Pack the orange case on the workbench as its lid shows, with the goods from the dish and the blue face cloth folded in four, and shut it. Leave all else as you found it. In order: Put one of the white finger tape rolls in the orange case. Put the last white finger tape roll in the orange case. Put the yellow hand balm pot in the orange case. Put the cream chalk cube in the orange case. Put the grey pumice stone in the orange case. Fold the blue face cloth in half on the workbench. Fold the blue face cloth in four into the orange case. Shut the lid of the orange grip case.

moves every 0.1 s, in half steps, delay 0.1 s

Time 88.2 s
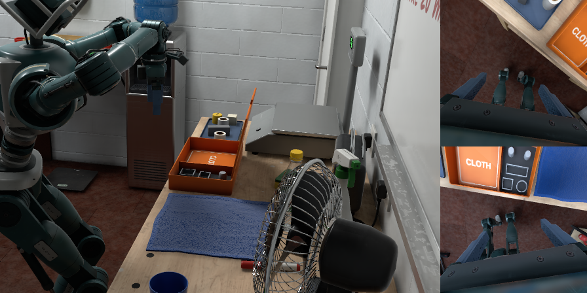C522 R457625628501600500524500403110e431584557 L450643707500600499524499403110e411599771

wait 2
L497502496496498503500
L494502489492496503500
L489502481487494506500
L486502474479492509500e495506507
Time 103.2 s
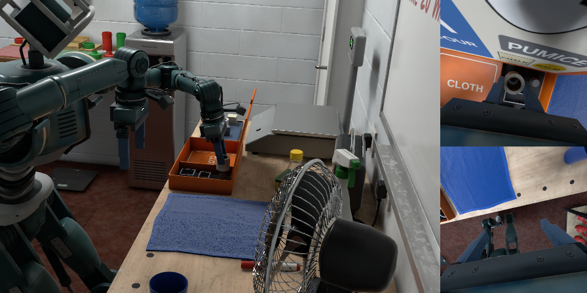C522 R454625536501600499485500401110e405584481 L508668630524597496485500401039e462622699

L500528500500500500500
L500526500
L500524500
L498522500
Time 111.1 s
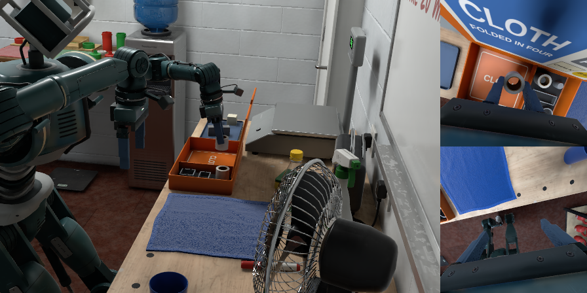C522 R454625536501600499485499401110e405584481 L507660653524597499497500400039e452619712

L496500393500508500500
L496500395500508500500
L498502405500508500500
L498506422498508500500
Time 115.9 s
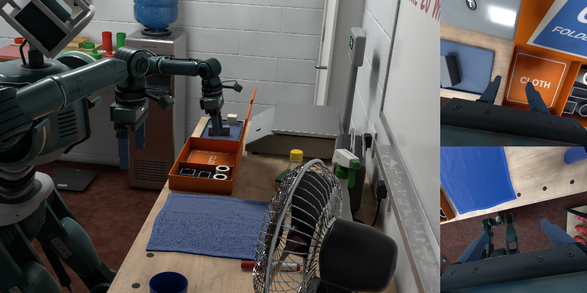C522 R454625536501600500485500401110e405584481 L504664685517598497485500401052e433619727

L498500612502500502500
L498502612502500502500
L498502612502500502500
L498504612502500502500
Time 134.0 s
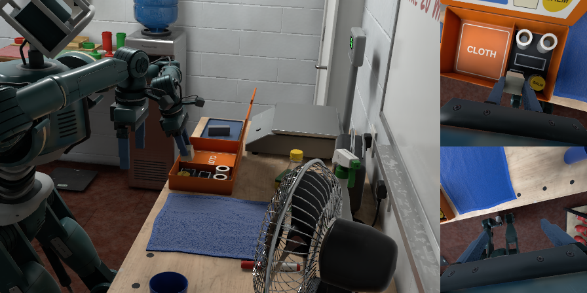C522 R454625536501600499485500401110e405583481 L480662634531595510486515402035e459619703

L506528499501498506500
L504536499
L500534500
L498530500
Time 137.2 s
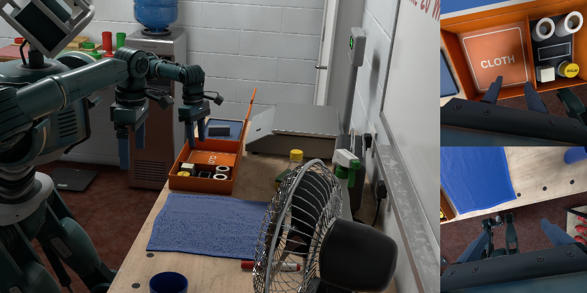C522 R454625536501600500485500401110e405584481 L488664658510599491444499417050e439620723

L517500565500536498535
L519500565498536498500
L519500565498536498500
L517500565500538498500
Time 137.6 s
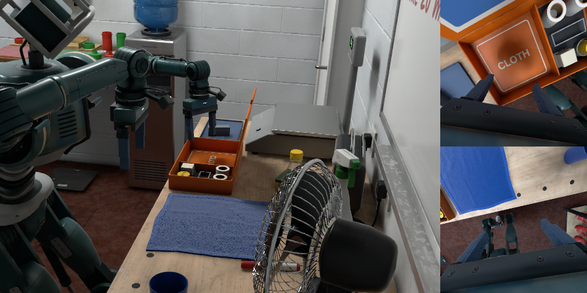C522 R454625536501600499485500401110e405584481 L491664672509599488424499435086e431619728

L516500567500538500500
L516500567500536500500
L516500567498536498500
L517502565498536498500
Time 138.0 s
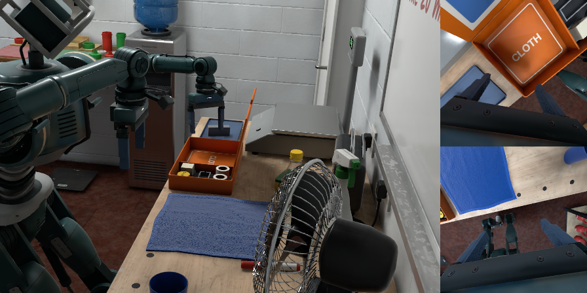C522 R454625536501600499485500401110e405584481 L495664686505599485410498457094e427619730

L516502567500536498500
L519504572500532498500
L522506580500522500500
L524508589500512500500
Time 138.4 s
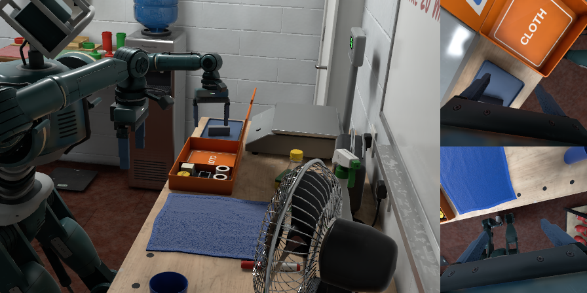C522 R454625536501600499485500401110e405584481 L498664698503599483402500479094e425619731

L527510596
L524510587
L519508565
L510506541e511496496
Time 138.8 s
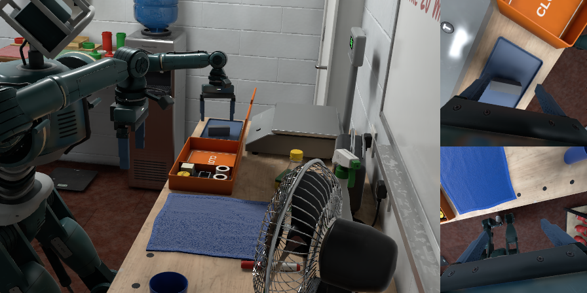C522 R454625536501600499485500401110e405584481 L504666719502598482401500487094e428620730

L504502517e504492499
hold
hold
hold
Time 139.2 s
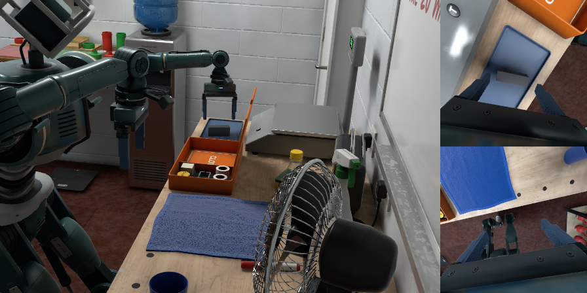C522 R454625536501600499485500401110e405583481 L505667725502598483401500487094e429619729

hold
L500514502
L502526502
L502534502
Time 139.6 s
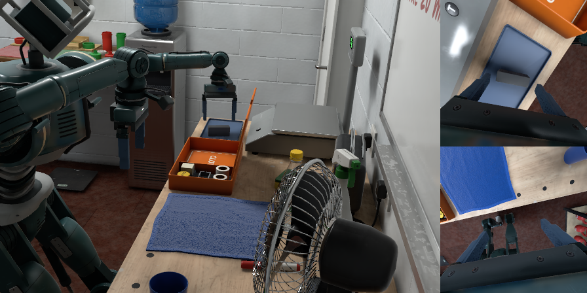C522 R454625536501600499485500401110e405583481 L506669725502598483401500486094e429619729

L500534500
L500532500
L500524500
L500514500
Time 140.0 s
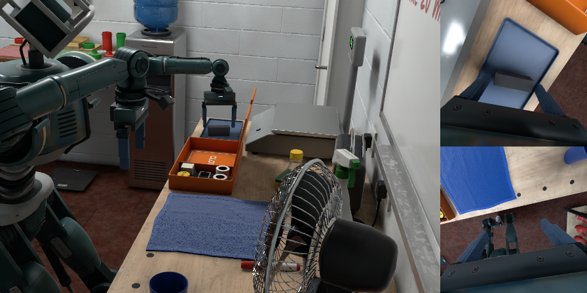C522 R454625536501600499485500401110e405583481 L506676725502598483401500486094e429621729

hold
hold
L500500500500500500480
hold
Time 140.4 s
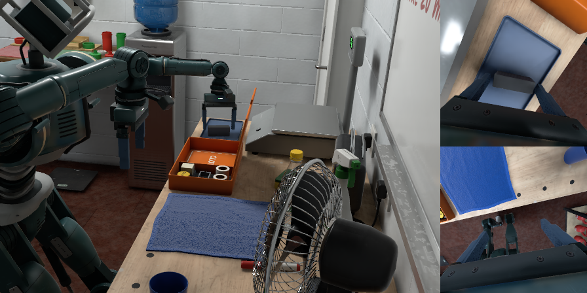C522 R454625536501600499485500401110e405583481 L506677725502598483401500486094e429621729

hold
hold
L500496500
L500478500
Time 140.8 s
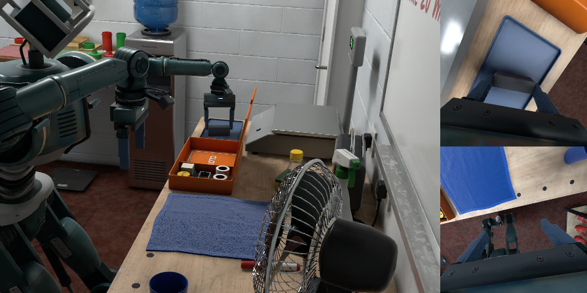C522 R454625536501600499485500401110e405583481 L506677725502598483401500486079e429621729

L500454498500500500494
L499432487500498500500
L497422475500492498500
L492442449499482496500
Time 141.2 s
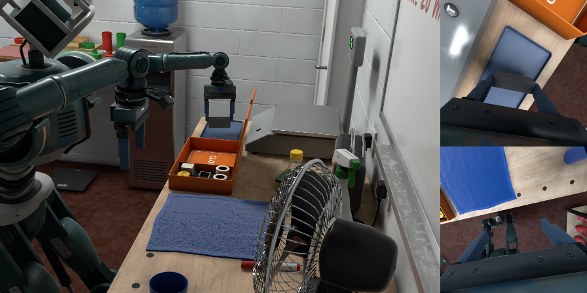C522 R454625536501600499485500401110e405583481 L505666723503598483401500485079e429620729

L490472424497472495500
L489492410495466495500
L488496403495464495500
L488496403495464495500
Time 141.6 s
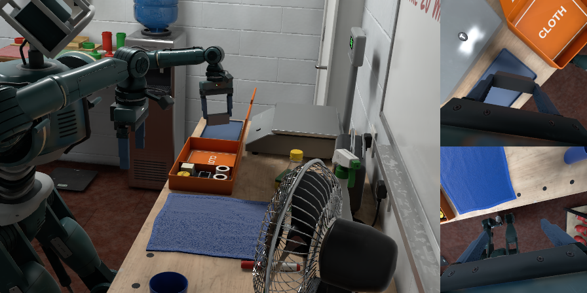C522 R454625536501600499485500401110e405583481 L503660707510598483406503465079e425618731

L488496403495464495500
L488496403495464495500
L488496403495466493500e513496497
L488496403497466493500
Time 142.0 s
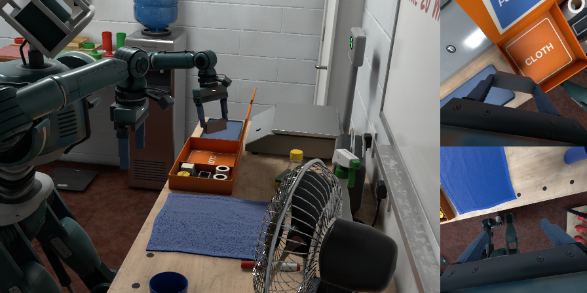C522 R454625536501600499485500401110e405583481 L501659687519597484419506442079e425619731

L488496405497464495500
L488496405495464495500
L490496406495464495500
L488496405495464493500
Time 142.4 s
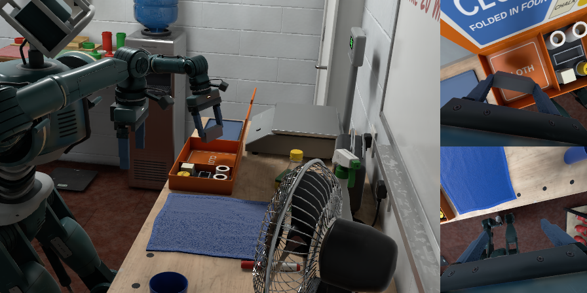C522 R454625536501600499485500401110e405583481 L498659669526596487434508425079e431619728

L488496405495464493500e562500458
L487496407495466495500
L487496407497466495500
L487496407497464495500
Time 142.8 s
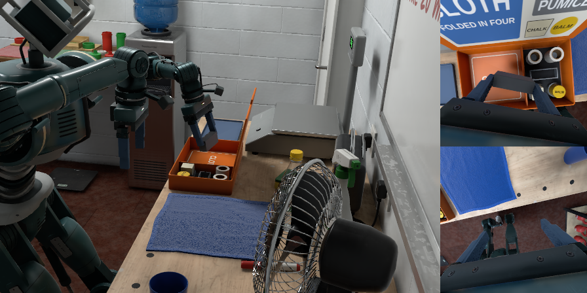C522 R454625536501600499485500401110e405583481 L495658646533594493459508409079e444620719

L489496410495464495500
L491500428495470495500
L492504449497476495500
L495512466498486498500e522498466
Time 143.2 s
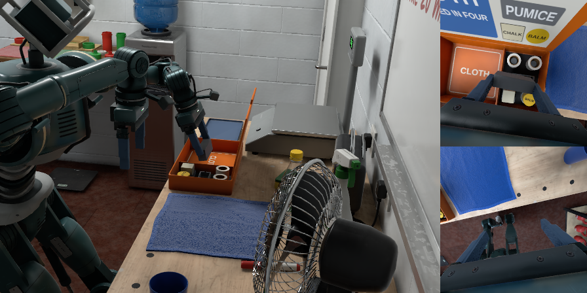C522 R454625536501600499485500401110e405583481 L493657629538593499481507402079e459621704

Re500502500 L497518477
L499512487
L499506496500500500500
hold
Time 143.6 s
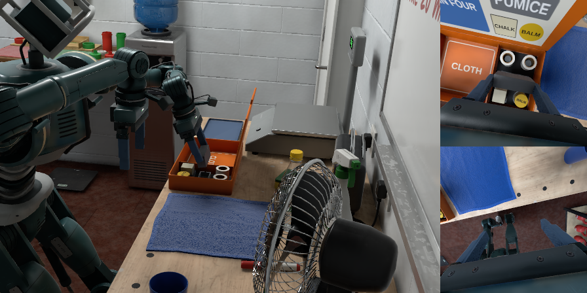C522 R454625536501600499485500401110e405584481 L492660625538592500486506401079e462622699

hold
hold
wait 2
L498518500
L498536500
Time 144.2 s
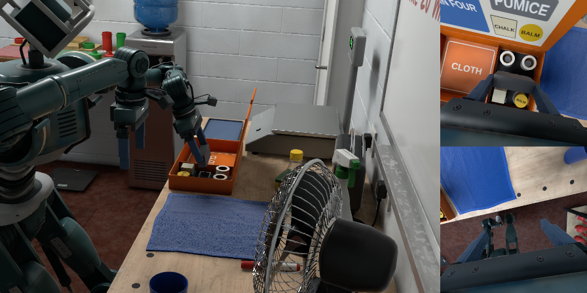C522 R454625536501600499485500401110e405583481 L492660625538592500486506401079e462622699

L498544500
L498540500e497510503
L498536500e498510502
L500526498
